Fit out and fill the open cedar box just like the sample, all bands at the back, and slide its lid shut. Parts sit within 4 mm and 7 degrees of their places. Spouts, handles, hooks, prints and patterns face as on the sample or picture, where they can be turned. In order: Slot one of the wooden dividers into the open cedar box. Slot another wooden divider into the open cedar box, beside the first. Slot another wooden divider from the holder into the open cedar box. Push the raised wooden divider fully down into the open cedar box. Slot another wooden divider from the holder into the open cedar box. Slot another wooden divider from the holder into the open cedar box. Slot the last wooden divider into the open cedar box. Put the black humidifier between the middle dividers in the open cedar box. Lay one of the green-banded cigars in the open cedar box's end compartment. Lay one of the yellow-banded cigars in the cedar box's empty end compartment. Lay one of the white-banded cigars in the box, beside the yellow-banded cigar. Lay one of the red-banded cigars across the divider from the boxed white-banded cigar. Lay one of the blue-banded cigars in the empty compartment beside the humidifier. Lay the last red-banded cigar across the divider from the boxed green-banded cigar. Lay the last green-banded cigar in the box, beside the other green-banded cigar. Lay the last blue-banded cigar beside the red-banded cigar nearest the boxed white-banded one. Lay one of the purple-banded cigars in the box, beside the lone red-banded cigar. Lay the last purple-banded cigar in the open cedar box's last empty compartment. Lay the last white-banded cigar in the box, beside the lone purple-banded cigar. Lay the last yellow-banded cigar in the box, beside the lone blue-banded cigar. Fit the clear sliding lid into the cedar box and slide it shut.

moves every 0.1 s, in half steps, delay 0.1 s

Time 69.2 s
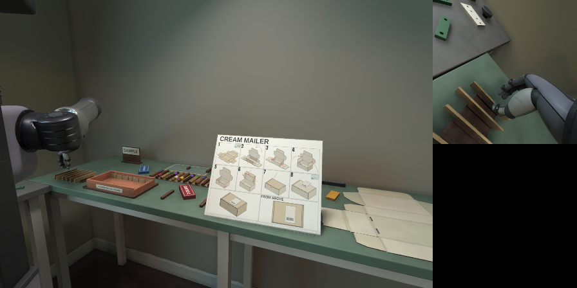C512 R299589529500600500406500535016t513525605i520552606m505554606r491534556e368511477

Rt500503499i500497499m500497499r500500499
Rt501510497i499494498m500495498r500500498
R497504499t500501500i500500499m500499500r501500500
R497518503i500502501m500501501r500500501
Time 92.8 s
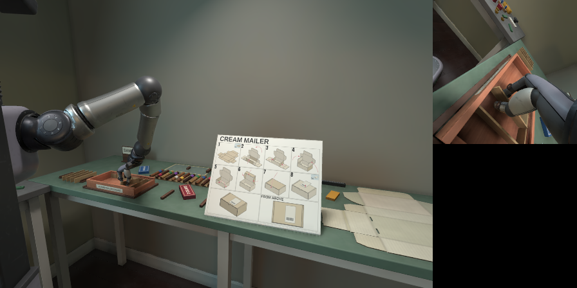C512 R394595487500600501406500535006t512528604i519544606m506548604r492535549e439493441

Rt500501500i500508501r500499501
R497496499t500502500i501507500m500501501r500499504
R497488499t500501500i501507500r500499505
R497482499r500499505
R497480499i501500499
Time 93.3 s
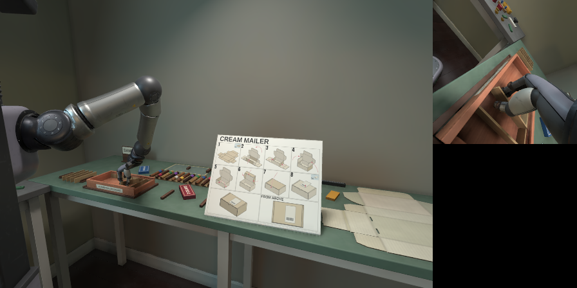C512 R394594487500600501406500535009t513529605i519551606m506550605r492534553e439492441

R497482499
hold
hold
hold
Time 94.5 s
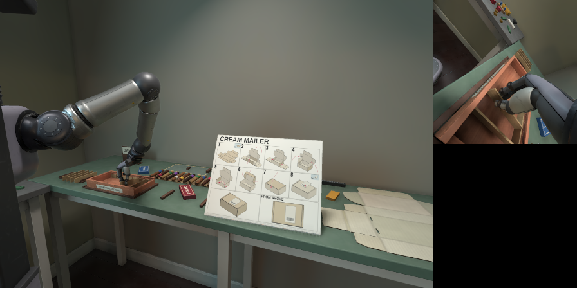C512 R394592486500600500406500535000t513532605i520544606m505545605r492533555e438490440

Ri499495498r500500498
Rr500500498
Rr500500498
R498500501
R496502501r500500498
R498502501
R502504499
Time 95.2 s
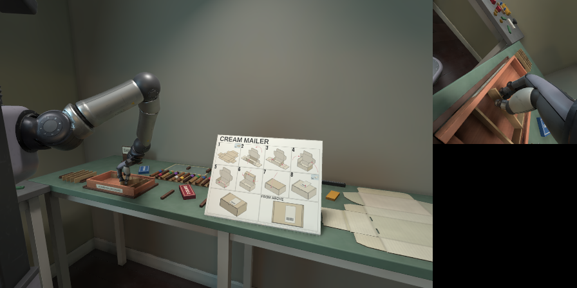C512 R394592486500600501406500535000t513532604i520544605m505545605r492533550e438490440

R500508500r500501498e496502508
R500510500e497504510
R498516501e500508511
R498520501t501507498i499496499m500497499e504516509
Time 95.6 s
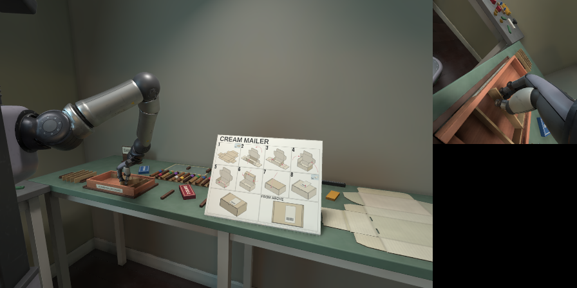C512 R394592486500600501406499535000t513533604i520544605m505545605r492534548e438490441

R500520500t500503499i500499500m500499500e505516507
R500520500t500499500i500501500m500501500r500500501e504514505
Rt500498500i500503500m500503500e504514505
Rt500497500i500503500m500504500
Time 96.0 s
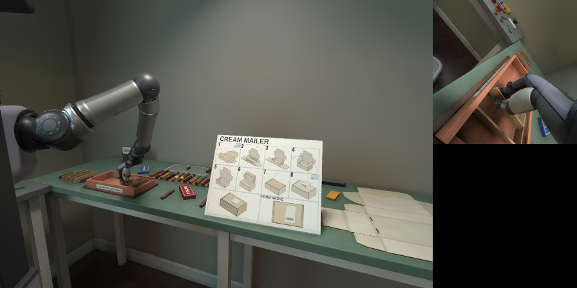C512 R394594486500600501406500535001t512531604i520545605m506545604r492534548e438492442

Ri500503500
hold
Ri500502500r500499502
Ri500502500r500499504
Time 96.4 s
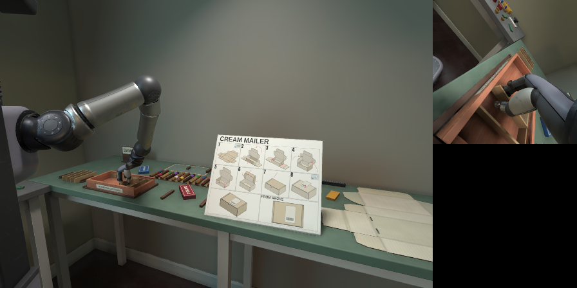C512 R394595487500600501406500535006t512529604i520548605m506549605r492534549e438492442

R500498504r500499505
R502496512m500501501r500500504
R506496521r500500503
R509496529
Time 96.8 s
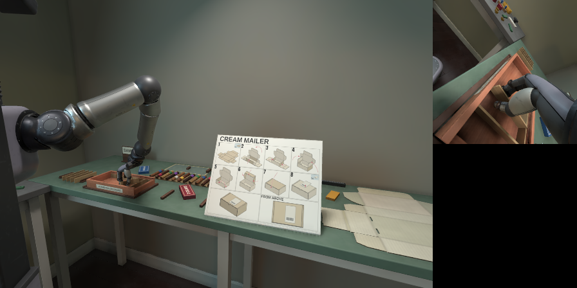C512 R395595488500600500406500534008t512529604i520549605m506549605r492533554e438492443

R509496531
R509496529
R507494523
hold
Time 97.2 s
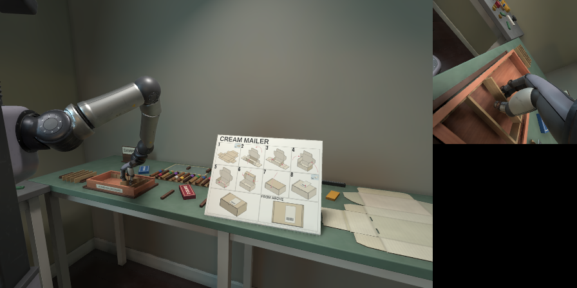C512 R397595493500600500406500535008t512529604i520549605m506550606r492533555e437493445

hold
hold
R498500501t500505500i500495500m500494500
hold
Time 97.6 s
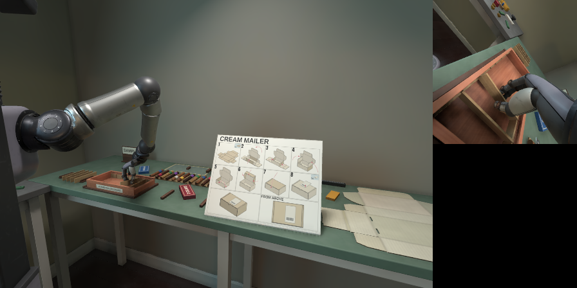C512 R397594494500600500406500535006t512530604i520549605m506549606r492533555e437493445

Ri500495500m500494500
Rt500501499i499499499m500499499
Rt501506498i499498499m499497498r500501499
Rt501510496i499497498m499496497r500500498
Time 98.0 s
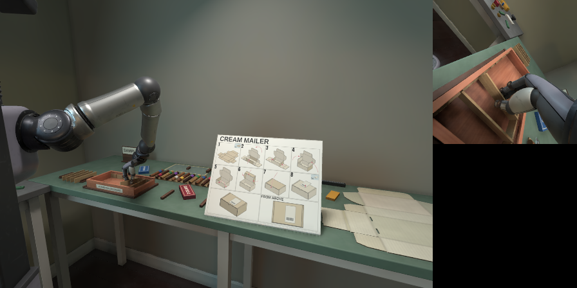C512 R397594494500600500406500535001t512531604i520545605m506545605r492534555e437493445

Rr500500497
Ri499496499m500495498
Rr500500498
Rr500500498
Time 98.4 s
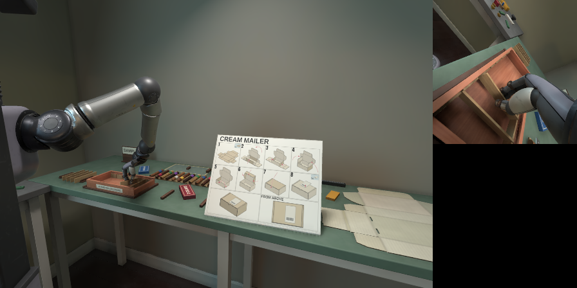C512 R397594494500600501406500535000t512533604i520545605m505545605r492534552e437493445

Rr500500498
hold
R499502498r500500498
hold
R499504498
R499502498m499495497r500501499
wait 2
R498502501t500506498i500498499m500496498
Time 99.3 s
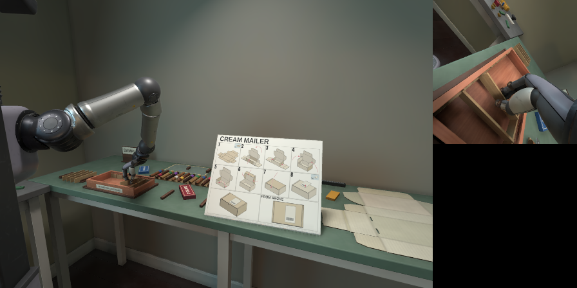C512 R397595494500600501406500534000t512532604i520545605m506545605r492535548e437493445

R498504501t500502500i500499500m500499500
Rt500499500i500501500m500501500
Rt500498500i500502500m500502500
Rt500498500i500503500m500503500
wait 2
Ri500502500m500502500r500499503
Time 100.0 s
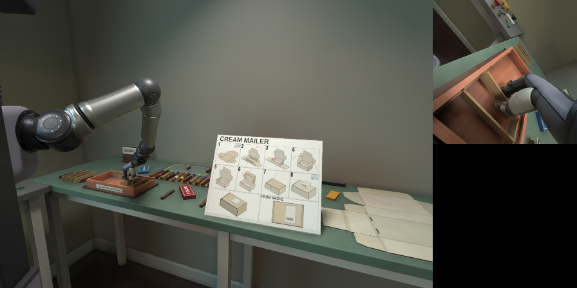C512 R397595494500600500406500534005t512530604i520547605m505548605r492535548e437494446

Rr500499505
hold
Rr500500504
hold
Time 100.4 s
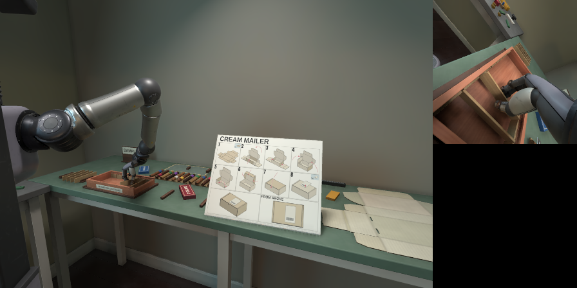C512 R397595494500600500406500535007t512530604i520549605m505549605r492533553e437494446

Rr500500502
R499496498
R499492498
R499480498
R497464499
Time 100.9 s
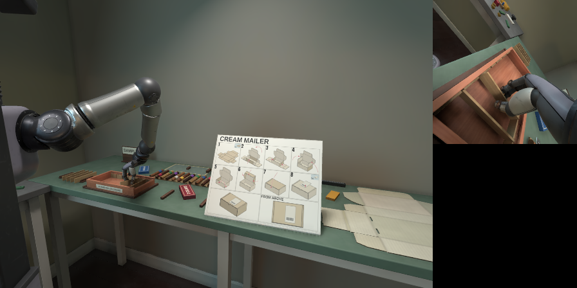C512 R397594494500600501406500535007t512530604i520549605m505549605r492533555e437493445

R486446503t500498500i500502500m500502500
R465430509
R435436520
R404458534
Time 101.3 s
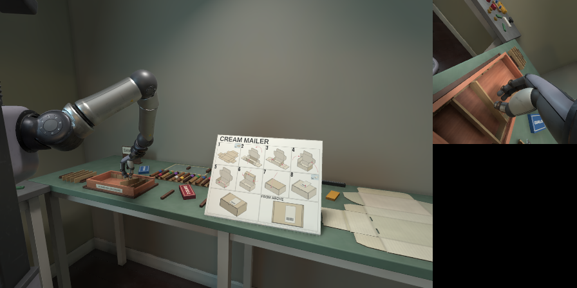C512 R394586495500600501406500535010t512528604i520551605m505551605r492533555e435488443

R381482543
R370494547
R366498546
R366498546500502500500
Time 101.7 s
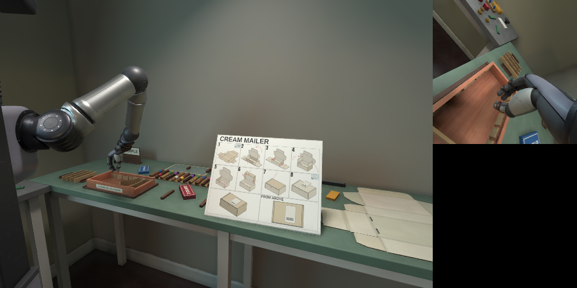C512 R372582503500600500406500534011t512528604i520551605m505551605r492533555e422484454

R366500546
R366500546
R365500544501500502500
R366498546
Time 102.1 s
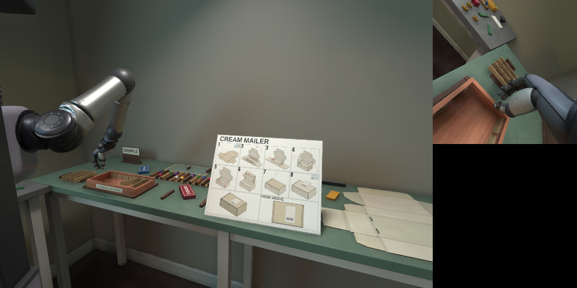C512 R350582511501600500406501535011t512528604i520551605m505551605r492533555e405485465

R365498544
R365498544
R367506544e381530525
R374518541e384544522
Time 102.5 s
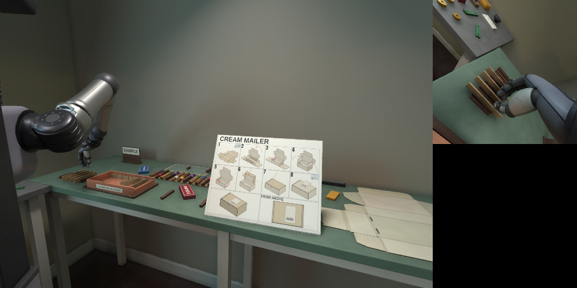C512 R328582519501600500406501535011t512528604i520551605m505551605r492533555e386489471

R393530534
R421534523
R452528514
R477518507
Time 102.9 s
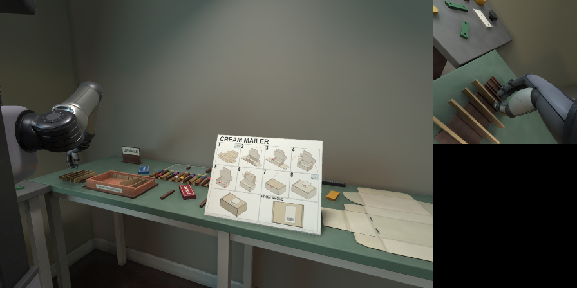C512 R313588524500600500406501535011t512528604i520551605m505551605r492533555e372497473

hold
hold
R499498498
hold
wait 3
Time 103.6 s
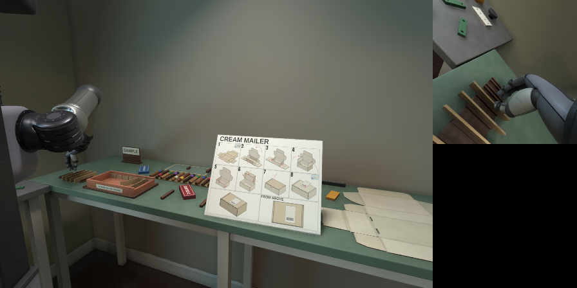C512 R312589525500600500406500535011t512528604i520551605m505551605r492533555e371498474

R501498497
hold
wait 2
R498512501
R498526501
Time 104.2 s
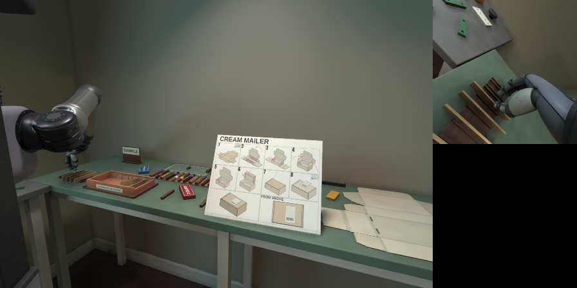C512 R312589525500600500406500535011t512528604i520551605m505551605r492533555e371498474

R498536501
R498536501t501504500i500496500m500496500
R500528500i500495500m500495500
R499518498t500504500i500495500m500495500
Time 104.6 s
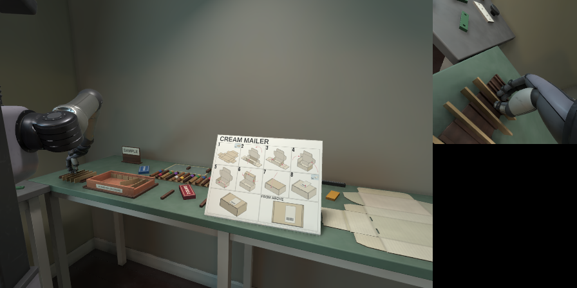C512 R312595525500600500406500535005t513530604i520548605m506549605r492533555e371503475

Rt500504500i500495500m500495500
Rt500504500i500495500m500495500
Rt500502499i500499499m500499499
Rt501506497i499497498m499498498r500501499
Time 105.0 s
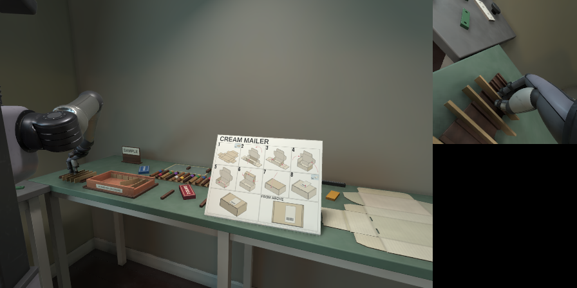C512 R312596525500600500406500535001t512531605i520545606m506545606r492533555e371504476

Rt501510496i499497498m499497497r500500497
hold
R499498498i499496498m500496498r500500498
R499496498r500500498
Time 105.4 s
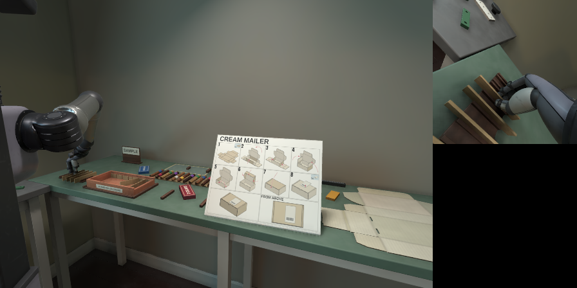C512 R312596525500600500406500535000t512533604i520545605m505545605r492534552e371504476

R499490498i499495498r500500498
R499480498r500500498
R499468498
R499454498r500500498
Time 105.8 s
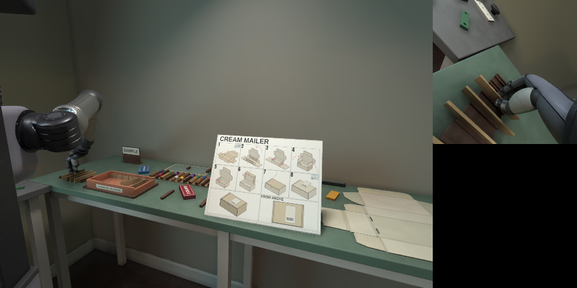C512 R312594525500600500406500535000t512533604i520545605m505545605r492534550e371503475

R512440491
R532428484
R565434473r500501499
R595456464
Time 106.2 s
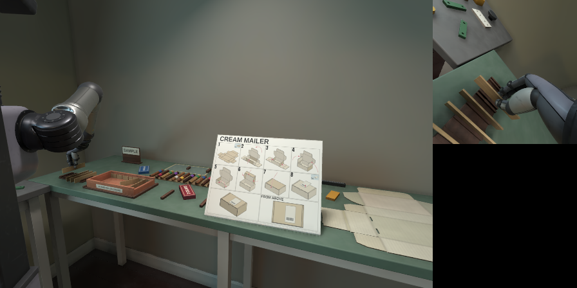C512 R315585524500600500406500535000t512533604i520545605m505545605r492534549e373496473

R617480454
R628494450r500501499
R630498447
R630498447
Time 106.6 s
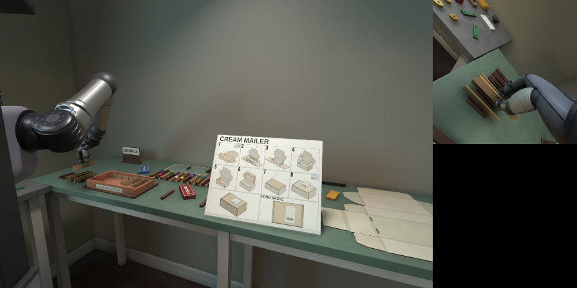C512 R338581516500600501406500535000t512533604i520545605m505545605r492535547e395486468

R630498447e605480454
R630498447
R630500447
R628500448
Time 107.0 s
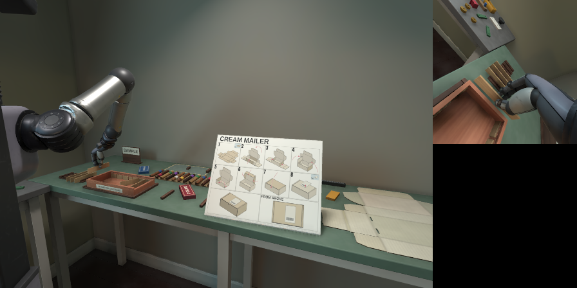C512 R357581508500600501406499535000t512533604i520545605m505545605r492536547e409484462

R626502448
R622506450
R605514456
R582518467
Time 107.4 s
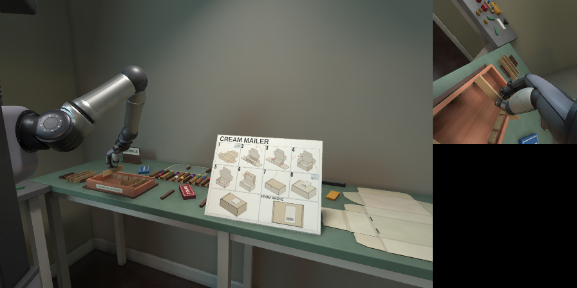C512 R381582499499600501406499535000t512533604i520545605m505545605r492536547e428484449

R554518478
hold
hold
R502500499
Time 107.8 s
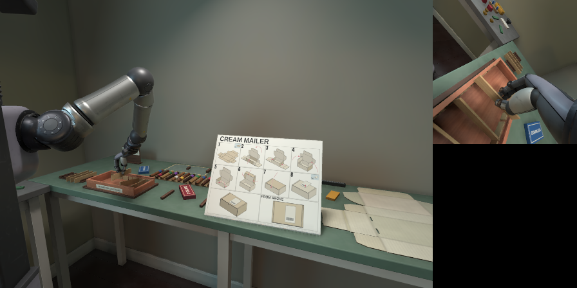C512 R388584496500600500406500535000t512533604i520545605m505545605r492536547e431486446

hold
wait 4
R496498500
hold
hold
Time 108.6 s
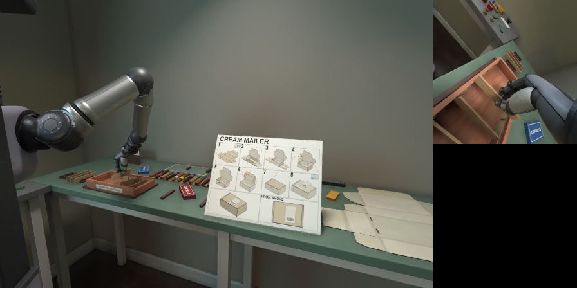C512 R388584497500600500406500535000t512533604i520545605m505545605r492536547e431486446

R498500501
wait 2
R501504504496502508500
R505510507493504515500
R505514507491504516500
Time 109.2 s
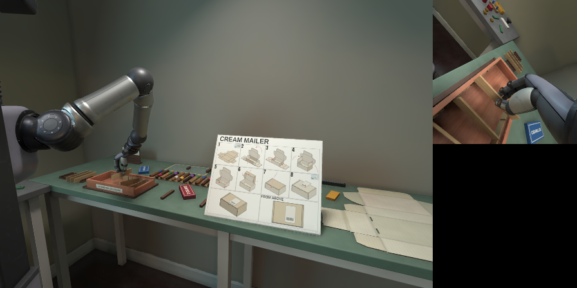C512 R388584497499600500406499535000t512533604i520545605m505545605r492536547e432486446

R503514503493502511500
R499510503
R499508503
R498510501504500499500
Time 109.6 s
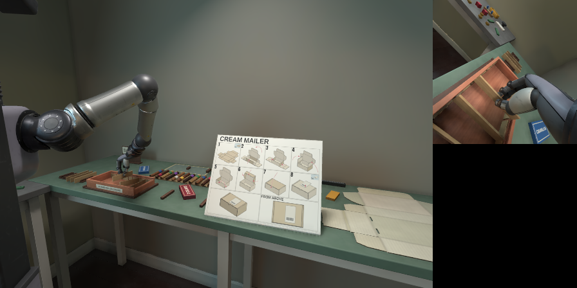C512 R388587498492600496407494537000t512533604i520545605m505545605r492536547e435491447

R497512499506500498500
R497514497507500497500
R496512495509500496500
R499514496
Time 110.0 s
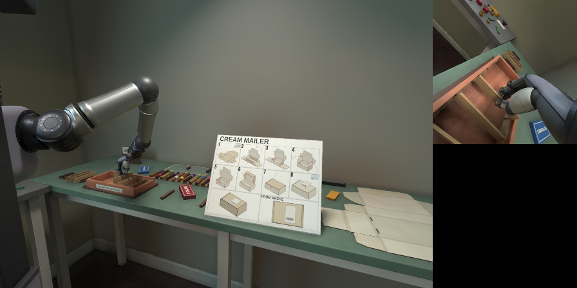C512 R388589498493600499407494537000t512533604i520545605m505545605r492536547e436493447

R499514498
R499510498
hold
hold
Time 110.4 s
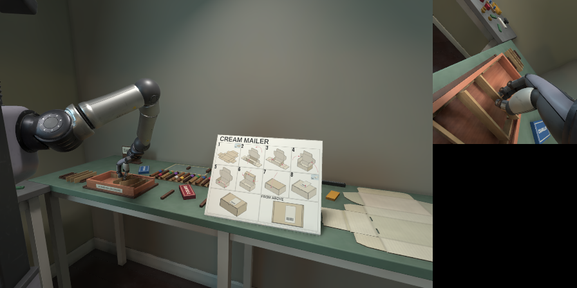C512 R388591498493600501407494537000t512533604i520545605m505545605r492536547e436494447

hold
R499508498506500498500
R497514499507500497500
R497520499507500497500
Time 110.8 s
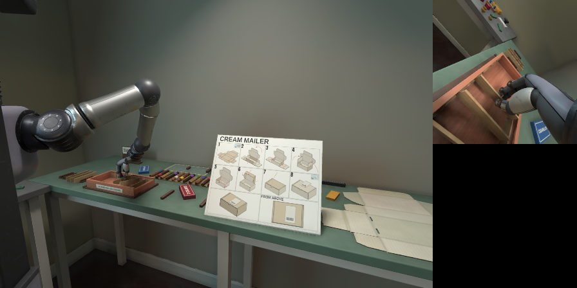C512 R388592498494600503407493536000t512533604i520545605m505545605r492536547e437495447

R499520498t502506498i499496499m500497499
R499516498t501502500i500499500m500499500
R498510501t500499500i500501500m500501500
R497504499t500498500i500502500m500502500
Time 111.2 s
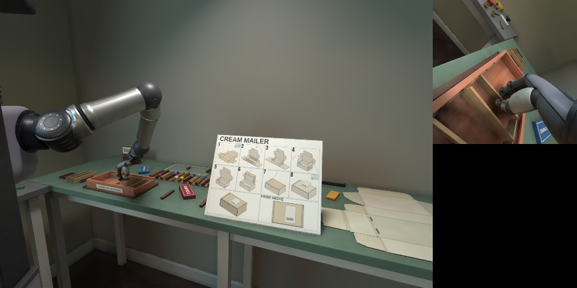C512 R388595498495600505407493536000t513533604i520545605m506546605r492536547e438498447

hold
Rt500499500
Ri500502500m500502500r500500501
Rt500499500r500499504
hold
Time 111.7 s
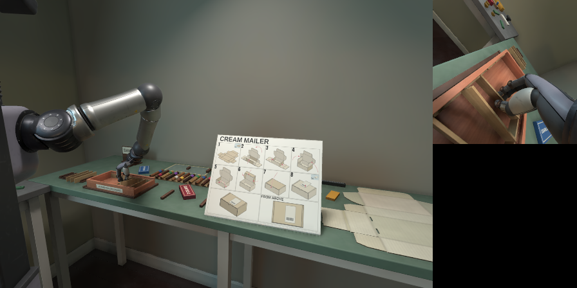C512 R388596498495600505407493536005t513531604i520548605m506549605r492535548e438498447

Rt500499500r500499505
R498494501r500499504
R499482498r500499504
R499468498t500499501
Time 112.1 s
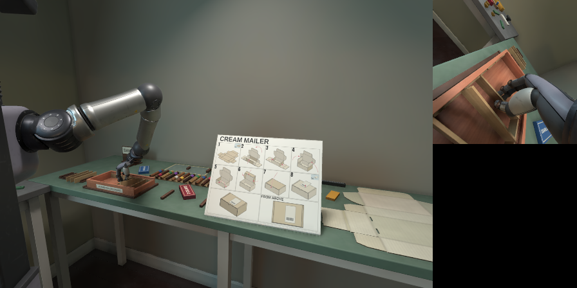C512 R388595498495600505407493536007t513530604i520549605m506549605r492534554e438497447

R503458486497500499500t500497501i500503500m500502500
R513452465496498495500e488444468
R520458445493498494500t500498500e489440459
R525470435493498492500
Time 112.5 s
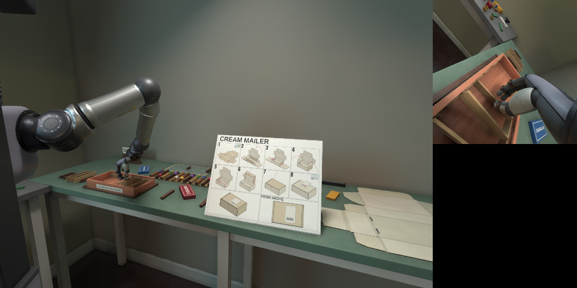C512 R389589495496600504407495536011t513528605i520551605m506551605r492533555e437490442

R523492442493498492500
R515514460
R509530479
R504536492
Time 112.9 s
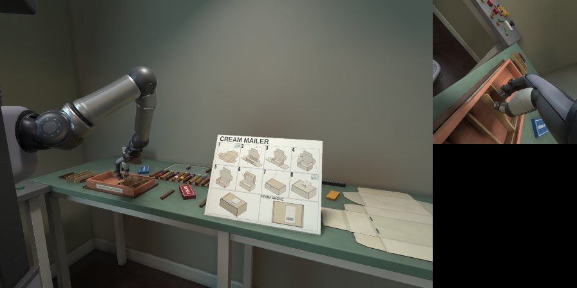C512 R393588486500600500406500535012t512527605i520552605m506551605r492533555e437487439

R501532497t500506500i500495500m500495500
R499522498
Rt500506500i500494500m500494500
Rt500503500i500494500m500494500
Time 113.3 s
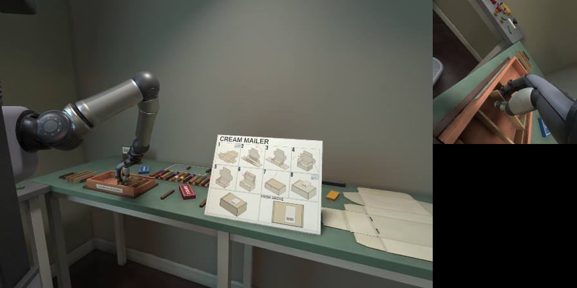C512 R394593485500600500406500535005t512530605i520549606m506548606r492533555e438490440

Rm500497500
Rt501506498i499498499m499498499
Rt501511496i498498498m499497497r500500498
Rt502512496i498498498m499496497
